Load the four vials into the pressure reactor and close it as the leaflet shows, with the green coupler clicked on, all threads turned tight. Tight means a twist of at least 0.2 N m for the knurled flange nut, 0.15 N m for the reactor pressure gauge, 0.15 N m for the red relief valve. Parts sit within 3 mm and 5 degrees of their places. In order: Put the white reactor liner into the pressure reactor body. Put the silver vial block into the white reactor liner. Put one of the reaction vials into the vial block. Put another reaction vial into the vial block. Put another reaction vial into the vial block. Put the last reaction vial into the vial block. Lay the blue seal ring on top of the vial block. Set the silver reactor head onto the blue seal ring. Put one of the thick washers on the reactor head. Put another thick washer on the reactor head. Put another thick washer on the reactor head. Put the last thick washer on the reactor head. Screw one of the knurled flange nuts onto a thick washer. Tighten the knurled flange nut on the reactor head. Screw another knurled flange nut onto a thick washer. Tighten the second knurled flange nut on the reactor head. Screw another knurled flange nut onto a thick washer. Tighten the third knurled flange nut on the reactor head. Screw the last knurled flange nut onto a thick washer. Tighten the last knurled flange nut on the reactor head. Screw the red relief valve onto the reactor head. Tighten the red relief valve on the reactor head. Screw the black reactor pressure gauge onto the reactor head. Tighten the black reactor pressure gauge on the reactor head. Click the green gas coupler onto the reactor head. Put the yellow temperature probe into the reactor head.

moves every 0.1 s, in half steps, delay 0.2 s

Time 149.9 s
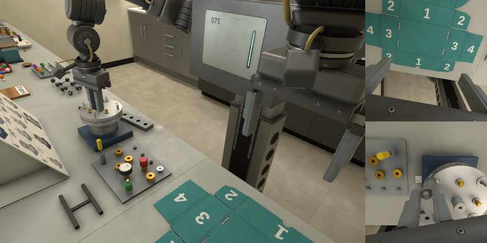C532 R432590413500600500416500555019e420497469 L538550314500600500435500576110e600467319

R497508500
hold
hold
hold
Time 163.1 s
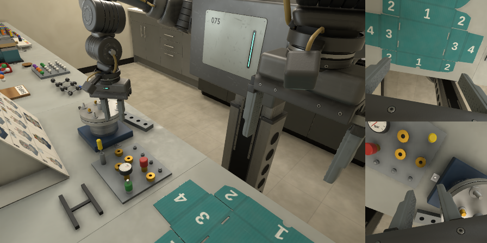C532 R450597404500600501400500507035e424501452 L538551314500600500435500576110e600467319

R501570490500492500500
R500548497
R500522500
R501508501499500501500
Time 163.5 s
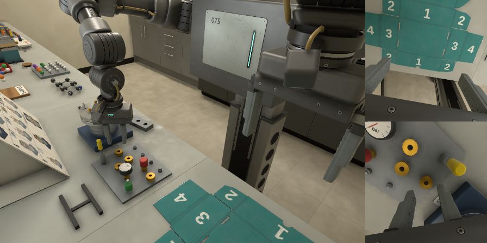C532 R451614399500600501400500492035e425513443 L538551314500600500435500576110e600467319

hold
hold
hold
R500514500
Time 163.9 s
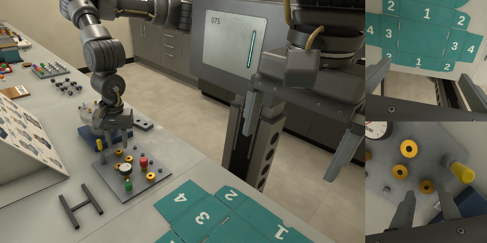C532 R451617398500600500400500492035e424516443 L538550314500600500435500576110e600467319

R501528501
R500538503
R500534500
R500522500
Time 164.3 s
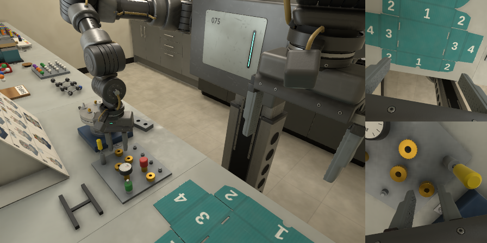C532 R452621399500600500400500492035e424518442 L538550314500600500435500576110e600467319

hold
hold
R499498501500500500465
hold
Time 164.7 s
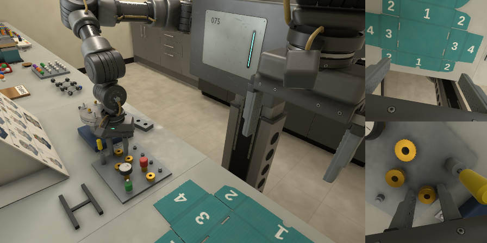C532 R452625399500600500400500492035e424521441 L538550314500600500435500576110e600467319

hold
hold
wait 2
R500484500
R500462500
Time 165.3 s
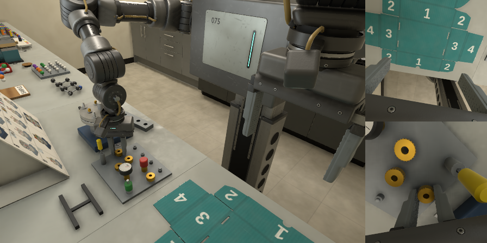C532 R451624399500600500400500492025e424521442 L538550314500600500435500576110e600467319

R500430503500496500500e501438517
R499404507500492500500
R494388519500482500500
R487388532500470500500
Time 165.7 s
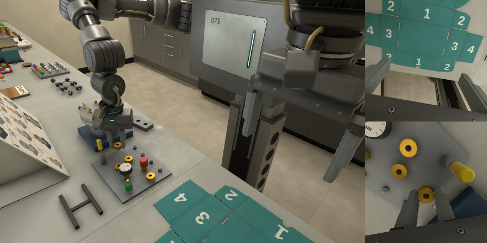C532 R451612399500600500401500489025e424511444 L538551314500600500435500576110e600467319

R478400553501450499500
R469414572501434499500
R461436589500416500500e488448607
R457458599500406500500e487464614
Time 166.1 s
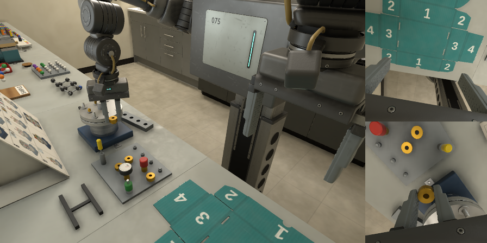C532 R447592409500600500409500459025e423496459 L538551314500600500435500576110e600467319

R454478608501398501500e486484618
R454490608503396500500e487500619
R454502605500396500500e491512618
R458514595500406500500
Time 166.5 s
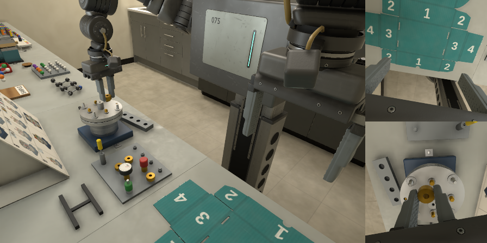C532 R440586427500600499447499415025e421491477 L538551314500600500435500576110e600467319

R471524569501434501500
R483526539501462501500
R493518513501484501500
hold
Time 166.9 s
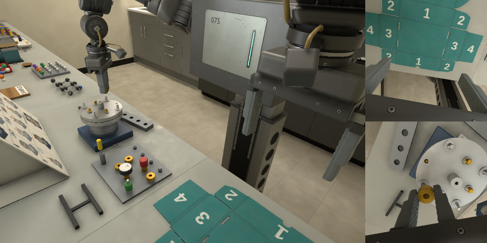C532 R432590444500600500502500400025e419496499 L538550315500600500435500576110e600467319

hold
hold
hold
hold
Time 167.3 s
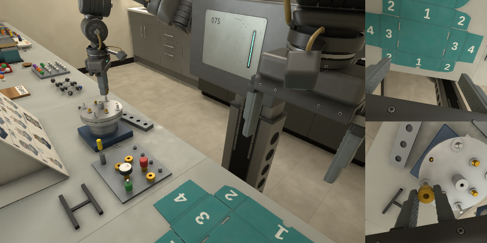C532 R432591444500600500504500400025e419497499 L538551314500600500435500576110e600467319

hold
R500506500
R501512501
R501516501
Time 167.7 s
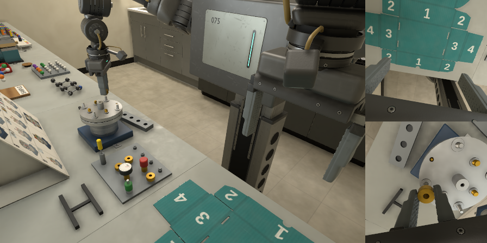C532 R432591444500600500504500400025e419497499 L538550314500600500435500576110e600467319

R501518501
R500516500
R500514500
hold
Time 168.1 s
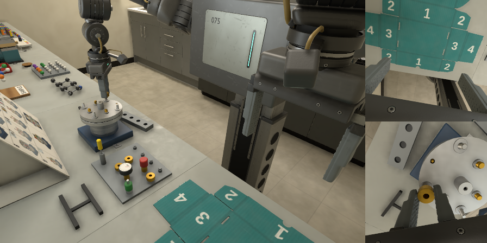C532 R432595444500600500504500400025e418500498 L538550314500600500435500576110e600467319

hold
hold
R500500500500548500500
R500500500500598500500e500498500
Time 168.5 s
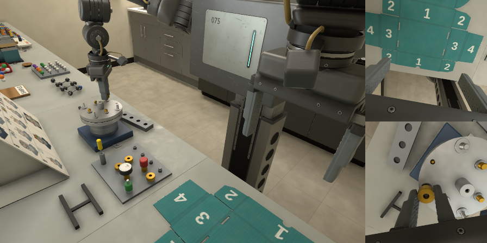C532 R432595444500600500504500400025e418500498 L538550314500600500435500576110e600467319

R500500500500628500500
R500500500500630500500e500498500
R500500500500630500500
R500500500500628500500e500500500
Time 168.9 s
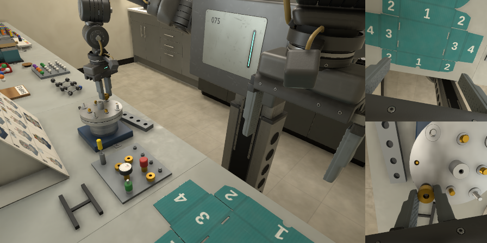C532 R432595444500600500434500425025e418500498 L538550314500600500435500576110e600467319

R500500500500628500500
R500500500500630500500e500496503
R500500500500630500500
R500500500500630500500
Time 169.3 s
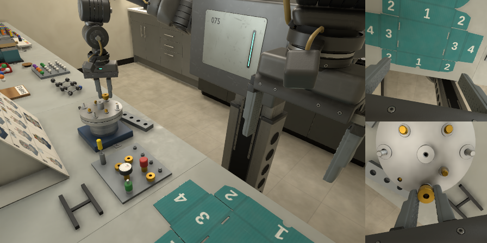C532 R432596444500600500400500504025e418501498 L538551314500600500435500576110e600467319

R500500500500630500500e499504501
R500500500500630500500
R500500500500630500500e500500500
R500500500500628500500
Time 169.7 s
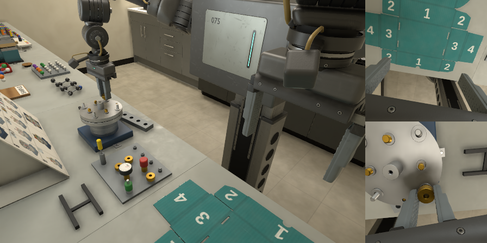C532 R432596444500600500432500574025e418501498 L538550314500600500435500576110e600467319

R500500500500630500500e501496499
R500500500500630500500
R500500500500630500500
R500500500500632500500e500500503
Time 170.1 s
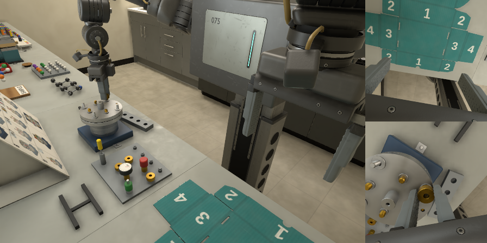C532 R432596444500600500525500597025e418501498 L538550314500600500435500576110e600467319

R500500500500628500500
R500500500500628500500
R500500500500630500500e500500500
R500500500500632500500
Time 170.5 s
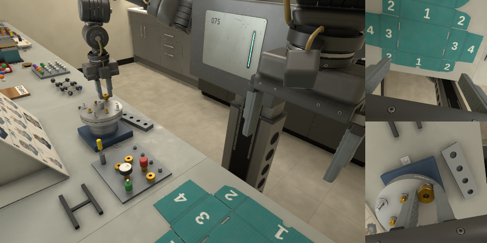C532 R432596444500600500591500541025e418502498 L538550314500600500435500576110e600467319

R500500500500630500500
R500502500500624500510e499500501
R500502500500580500506
R500502500500534500500
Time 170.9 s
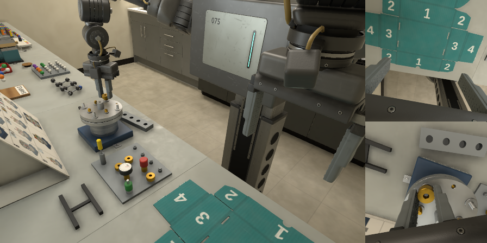C532 R432596444500600500593500464025e417502498 L538550314500600500435500576110e600467319

hold
R500500500500492500500
R500498500500450500500
R501498501500402500500
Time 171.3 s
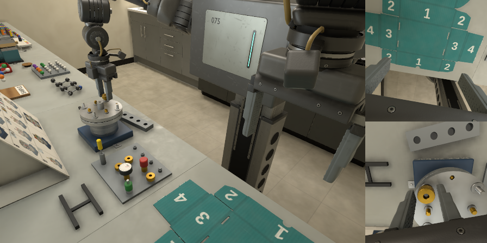C532 R432596444500600500581500442031e417501498 L538551314500600500435500576110e600467319

R500500500500376500500e500496503
R500500500500372500500
R500500500500370500500
R500500500500370500500e500498500
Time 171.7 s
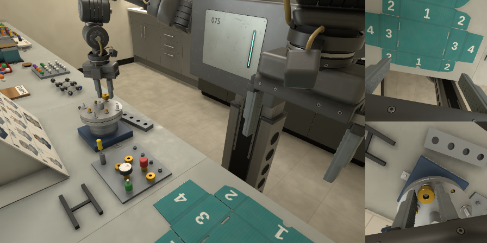C532 R432596444500600500599500514031e418501498 L538550314500600500435500576110e600467319

R500500500500370500500
R500498500500370500500
R501500501500370500500e500498500
R500500500499372501500
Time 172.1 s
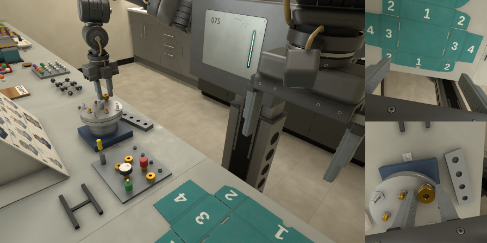C532 R432596444500600500560500580031e418501498 L538550314500600500435500576110e600467319

R500500500499370501500e501494501
R500500500500368500500
R500500500500370500500
R500500500500370500500e500500500
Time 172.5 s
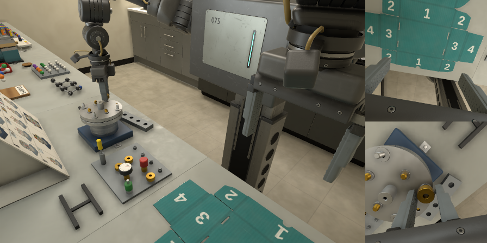C532 R432596444500600500464500593031e418501498 L538551314500600500435500576110e600467319

R500500500500370500500
R500498500500370500500e501494499
R501500501500370500500
R500500500500370500500
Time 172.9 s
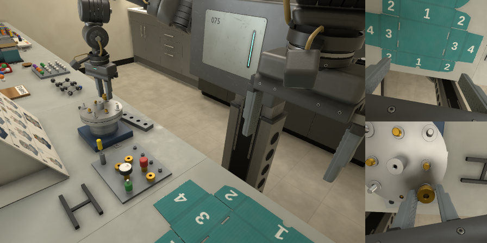C532 R432596444500600500409500541031e418501498 L538550314500600500435500576110e600467319

R500500500500370500500e500500500
R500500500500370500500
R500500500500370500500e500496503
R501500501500376500469
